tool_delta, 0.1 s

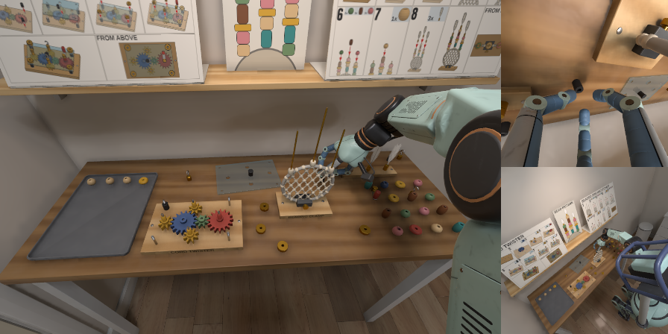R 237 469 506, -42 88 22, -88 -46 16, 30, tips 0 -23 146, 20 12 147, -20 11 147. Base. Head -3 42. Camera 518, 0 67 74, 100 0 0

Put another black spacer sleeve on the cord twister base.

R500498504504501500501t500500500i500500500m500500500 B500500500
